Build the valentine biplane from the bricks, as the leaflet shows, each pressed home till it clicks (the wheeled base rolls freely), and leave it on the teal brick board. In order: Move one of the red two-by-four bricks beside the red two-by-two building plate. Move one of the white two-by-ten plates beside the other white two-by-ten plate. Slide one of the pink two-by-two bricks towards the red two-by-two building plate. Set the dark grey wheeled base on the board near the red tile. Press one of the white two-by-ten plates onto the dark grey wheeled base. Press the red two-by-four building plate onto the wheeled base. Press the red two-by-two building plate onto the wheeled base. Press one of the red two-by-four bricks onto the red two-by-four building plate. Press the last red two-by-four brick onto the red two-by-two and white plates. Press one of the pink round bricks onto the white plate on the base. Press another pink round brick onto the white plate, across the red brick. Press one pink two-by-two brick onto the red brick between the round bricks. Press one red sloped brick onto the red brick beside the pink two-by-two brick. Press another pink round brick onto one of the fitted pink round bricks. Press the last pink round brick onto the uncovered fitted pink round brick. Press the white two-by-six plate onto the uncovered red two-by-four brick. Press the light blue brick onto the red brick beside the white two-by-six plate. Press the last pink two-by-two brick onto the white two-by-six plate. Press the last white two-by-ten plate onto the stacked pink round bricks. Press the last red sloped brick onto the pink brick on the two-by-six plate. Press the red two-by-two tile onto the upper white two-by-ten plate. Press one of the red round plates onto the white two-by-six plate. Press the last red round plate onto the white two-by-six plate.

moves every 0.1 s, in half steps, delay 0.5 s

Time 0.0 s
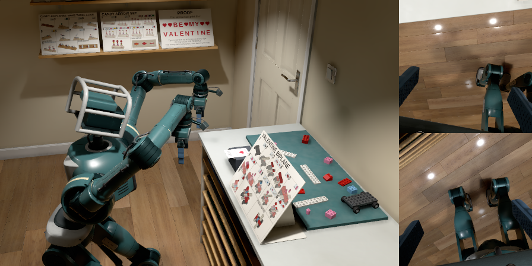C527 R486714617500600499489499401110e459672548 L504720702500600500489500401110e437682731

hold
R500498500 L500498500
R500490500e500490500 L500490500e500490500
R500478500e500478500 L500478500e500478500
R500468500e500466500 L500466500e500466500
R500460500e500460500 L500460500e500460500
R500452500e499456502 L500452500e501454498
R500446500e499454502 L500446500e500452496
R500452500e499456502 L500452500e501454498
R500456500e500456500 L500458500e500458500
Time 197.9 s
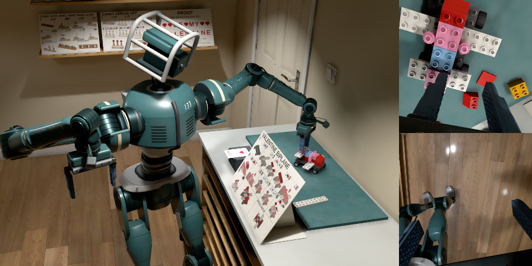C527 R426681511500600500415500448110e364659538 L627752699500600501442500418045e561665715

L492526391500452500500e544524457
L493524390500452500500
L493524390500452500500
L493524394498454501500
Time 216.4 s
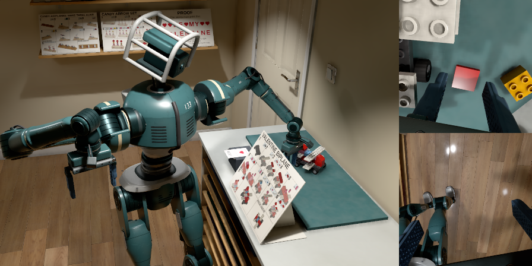C527 R426681511500600500415500448110e364659538 L612775696500600500425500434045e558671717

hold
L500500500500502500476
hold
hold
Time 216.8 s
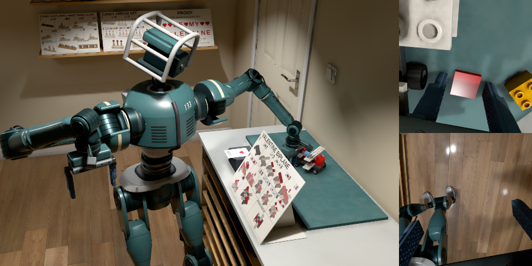C527 R426681511500600500415500448110e364659538 L612778696500600500425500434045e560672716

hold
hold
hold
L500476500
L500450500
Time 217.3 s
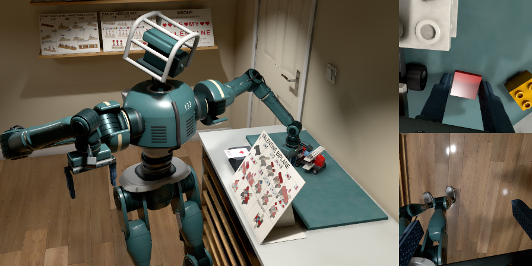C527 R426681511500600500415500448110e364659538 L612778696500600500424500435031e560672716

L498420501
L501404502
L505414502501508502500e468478516
L510432502501522502500
L517444503500540500500
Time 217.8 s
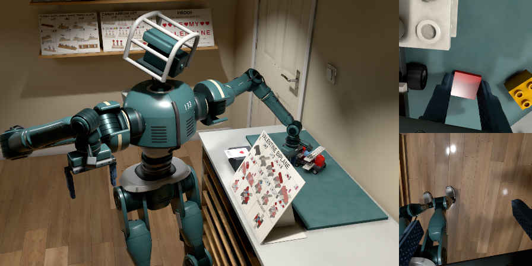C527 R426681511500600500415500448110e364659538 L612777696500600500424500435031e559672716

L524450504500556500500
L537460507500566500500
L548470508500570500500
L553482508499568498500
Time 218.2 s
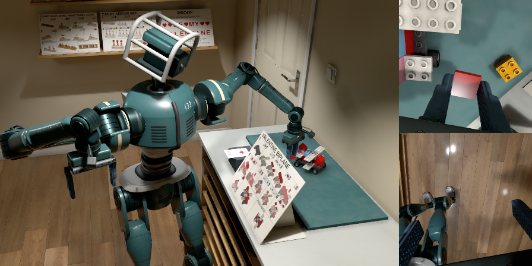C527 R425681511500600500415500448110e364659538 L612759696500600500423500436031e552666720

L555490509499570498500
L556496511500570500500
L558502510502570499500
L555510509501568497500
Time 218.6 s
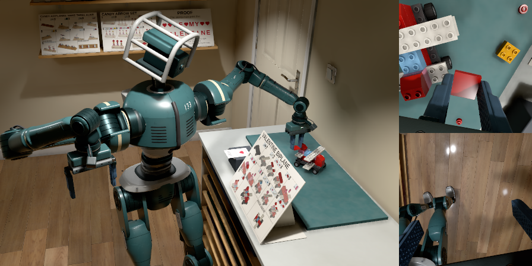C527 R425681511500600500415500448110e364659538 L617748697500600500405500469031e552664720

L551514509501564497500
L539522508499550498500
L527528505500534500500
L514534502
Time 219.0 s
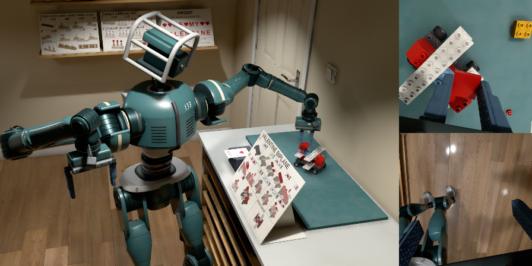C527 R426681511500600500415500448110e364660538 L629745699500600500402500519031e560667716

L505536502
L500524500
L500508500499500498500
hold
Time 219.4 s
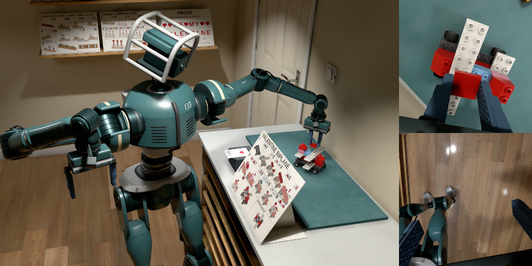C527 R426681511500600500415500448110e364660538 L639749701500600500420500560031e569670709

hold
L499502498
L499506498499500503500
L500506500
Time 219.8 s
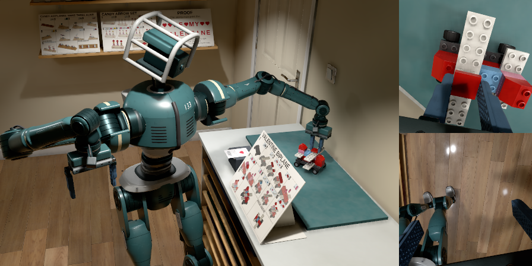C527 R426681511500600500415500448110e364660538 L641755701500600500424500565031e572672706

L500506500
L500506500
L500504500
L500502500
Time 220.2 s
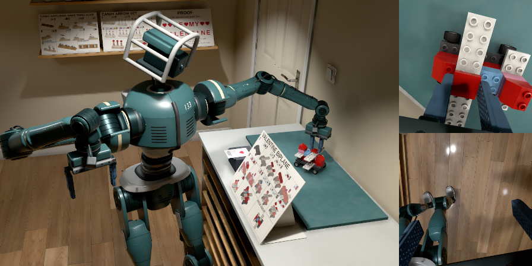C527 R426681511500600500415500448110e364660538 L641756701500600500424500565031e572672706

hold
hold
L500508500
L500514500
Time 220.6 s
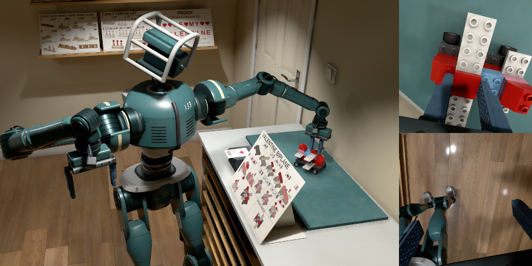C527 R426681511500600500415500448110e364660538 L641757701499600499424500565031e573672705

L500520500
L500526500
L500524500
L498522501
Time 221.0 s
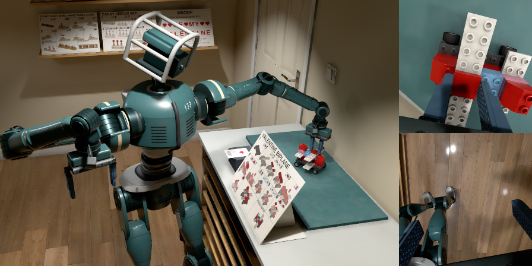C527 R426681511500600500415500448110e364659538 L641757701499600499424500565031e573672705

L498510501
L498500501
hold
L498498501
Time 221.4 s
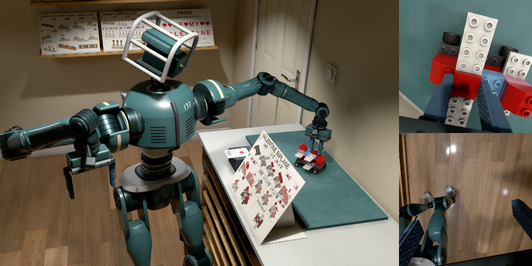C527 R425682511500600500415500448110e364659538 L641758701500600499424500565031e574672704

hold
hold
L502500499500500500510
L500498500500500500509
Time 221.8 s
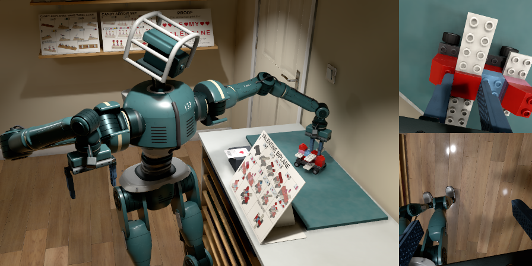C527 R426681511500600500415500448110e364660538 L641758701499600499424500565031e573672705

hold
L500500500
L500498500
L500480500
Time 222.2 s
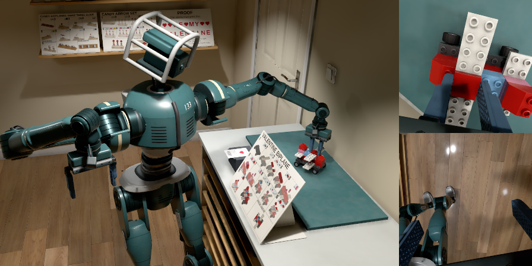C527 R426681511500600500415500448110e364660538 L641758701499600499424500565031e573672705

L498458501e481496516
L492432506e474496528
L484422512500500500492
L458446533
L435482549
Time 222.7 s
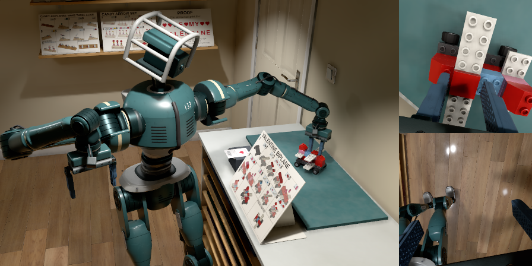C527 R426681511500600500415500448110e364659538 L641758701499600499424500565040e573672705

L423514557500500500500
L423534557
L425542556500500500500
L427544555
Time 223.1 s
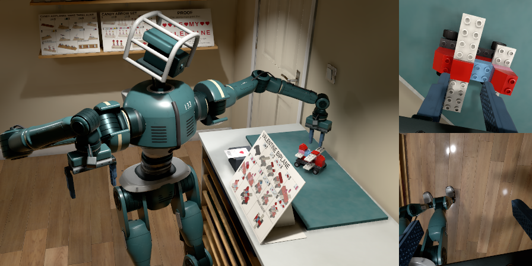C527 R426681511500600500415500448110e364659538 L640745702499600499424500565035e568671710

L425544556
L425544556500500500500
L425546556
L430548552
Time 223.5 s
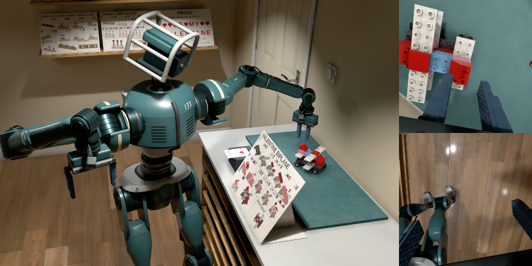C527 R426681511500600500415500448110e364659538 L625746713500600500424500565032e554669720

L441552544
L457554534
L478548519
L492538506
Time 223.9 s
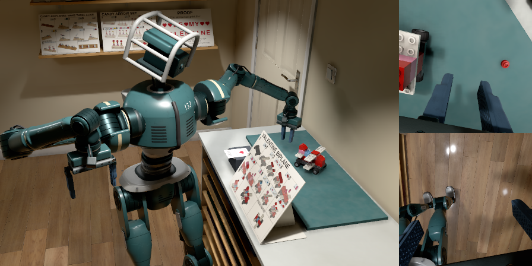C527 R426681511500600500415500448110e364659538 L609755725500600500424500565032e540670725

L500520500
hold
hold
L499510498
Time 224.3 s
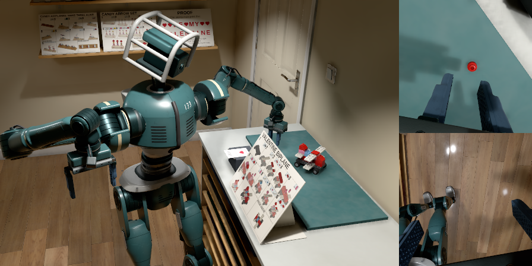C527 R426681511500600500415500448110e364659538 L597766735500600499424500565032e532674727

L501522497
L501528497
L502524499
L500516500
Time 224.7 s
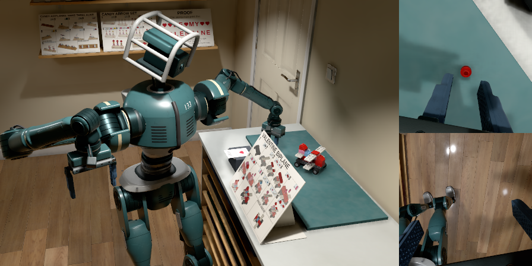C527 R426681511500600500415500448110e364659538 L596771736500600500424500565032e532676727

L500508500
L500504500
hold
hold
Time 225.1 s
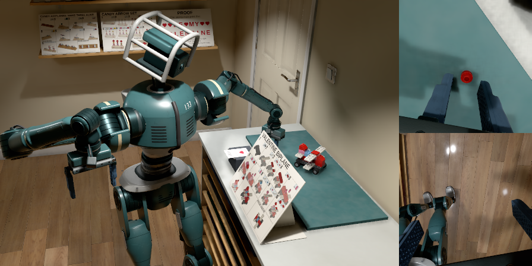C527 R426681511500600500415500448110e364659538 L596775735500600500424500565032e533679727

L500500500500500500468
hold
hold
hold
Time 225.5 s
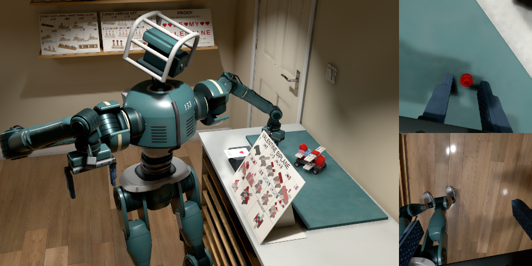C527 R426681511500600500415500448110e364659538 L596777735500600500424500565032e534680726

hold
hold
hold
hold
L500478500
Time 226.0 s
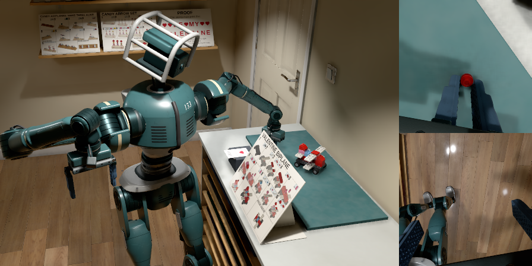C527 R426681511500600500415500448110e364659538 L596777735500600500424500565011e534680726

L498452501
L498426501
Re502500499 L498410501e485434505
L500398500e485424501
L504398498e481434498
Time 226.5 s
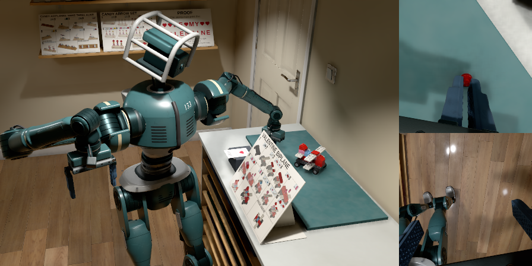C527 R426681511500600500415500448110e364659538 L596777735500600500424500565008e534680726

L513400496e489450496
L528406489
L552424479
L576446468500500500500
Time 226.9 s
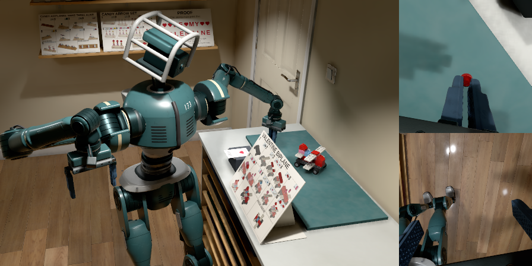C527 R426681511500600500415500448110e364659538 L595760736500600500424500565008e531670727

L591472463
L596490460
L596508460
L593524462
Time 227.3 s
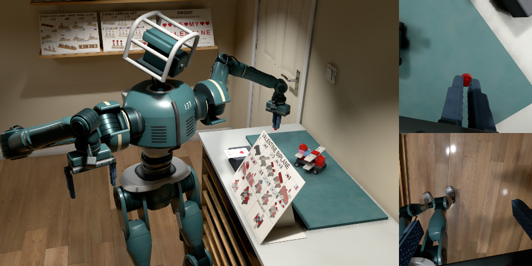C527 R426681511500600500415500448110e364659538 L600739734500600500424500565008e529658727

L575552471
L556576477
L530586488
L512580497
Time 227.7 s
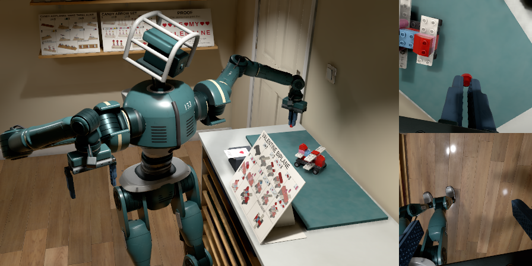C527 R426681511500600500415500448110e364659538 L619734726500600500424500565008e544658723

L501562502
L500542500
L500522500
hold
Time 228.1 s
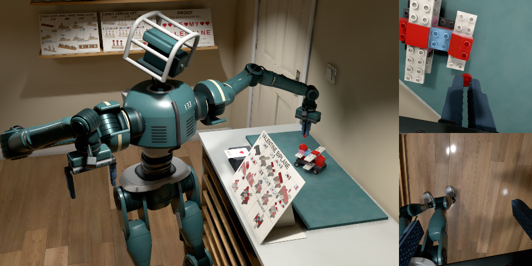C527 R426681511500600500415500448110e364659538 L633746720499600500424500565008e561666715

hold
hold
L496500495
L493502490
